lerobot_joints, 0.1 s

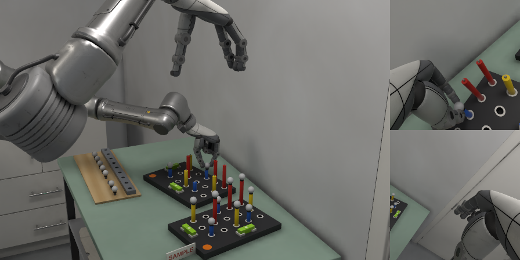R joints 65 91 -20 93 -91 96 -159, 539 -427 564, 0 0 -100, 100 0 0, 104, tips 9 -10 133, 25 112 135, 7 113 135, -11 113 131. L joints 53 28 -54 71 33 -59 45, 809 142 77, 1 1 -100, -99 13 0, 4, tips 16 -36 134, 17 -65 135, 7 -48 67, -11 -47 60. Torso joints 831. Base. Camera 148 -1282 792, 37 86 -36, 92 -40 0
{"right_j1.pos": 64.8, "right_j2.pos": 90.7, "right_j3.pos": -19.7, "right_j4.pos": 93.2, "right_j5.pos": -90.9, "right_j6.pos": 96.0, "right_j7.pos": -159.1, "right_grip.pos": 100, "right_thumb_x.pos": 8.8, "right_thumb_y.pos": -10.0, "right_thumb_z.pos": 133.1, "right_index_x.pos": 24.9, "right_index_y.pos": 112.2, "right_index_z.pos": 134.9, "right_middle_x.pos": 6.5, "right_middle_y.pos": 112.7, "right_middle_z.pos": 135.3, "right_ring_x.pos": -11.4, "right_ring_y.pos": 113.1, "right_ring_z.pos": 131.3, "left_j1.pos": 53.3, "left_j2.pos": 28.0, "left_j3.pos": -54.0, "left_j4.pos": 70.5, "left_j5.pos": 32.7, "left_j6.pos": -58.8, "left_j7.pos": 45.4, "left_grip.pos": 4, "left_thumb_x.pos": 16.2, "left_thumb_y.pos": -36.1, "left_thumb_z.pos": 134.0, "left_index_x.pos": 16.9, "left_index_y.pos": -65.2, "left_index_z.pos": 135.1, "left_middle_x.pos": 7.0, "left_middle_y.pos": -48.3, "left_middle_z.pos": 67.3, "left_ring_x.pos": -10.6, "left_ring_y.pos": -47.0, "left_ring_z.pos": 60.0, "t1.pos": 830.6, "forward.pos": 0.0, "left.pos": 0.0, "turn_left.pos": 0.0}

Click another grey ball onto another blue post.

{"right_j1.pos": 64.9, "right_j2.pos": 90.6, "right_j3.pos": -19.7, "right_j4.pos": 93.2, "right_j5.pos": -90.9, "right_j6.pos": 96.1, "right_j7.pos": -159.1, "right_grip.pos": 100, "right_thumb_x.pos": 8.8, "right_thumb_y.pos": -9.9, "right_thumb_z.pos": 133.1, "right_index_x.pos": 24.9, "right_index_y.pos": 112.2, "right_index_z.pos": 134.9, "right_middle_x.pos": 6.5, "right_middle_y.pos": 112.7, "right_middle_z.pos": 135.4, "right_ring_x.pos": -11.4, "right_ring_y.pos": 113.1, "right_ring_z.pos": 131.4, "left_j1.pos": 53.2, "left_j2.pos": 27.8, "left_j3.pos": -54.1, "left_j4.pos": 70.0, "left_j5.pos": 32.7, "left_j6.pos": -58.4, "left_j7.pos": 45.3, "left_grip.pos": 0, "left_thumb_x.pos": 15.2, "left_thumb_y.pos": -47.5, "left_thumb_z.pos": 130.2, "left_index_x.pos": 18.7, "left_index_y.pos": -52.8, "left_index_z.pos": 131.3, "left_middle_x.pos": 6.9, "left_middle_y.pos": -48.2, "left_middle_z.pos": 67.6, "left_ring_x.pos": -10.6, "left_ring_y.pos": -47.1, "left_ring_z.pos": 60.0, "t1.pos": 830.6, "forward.pos": 0.0, "left.pos": 0.0, "turn_left.pos": 0.0}
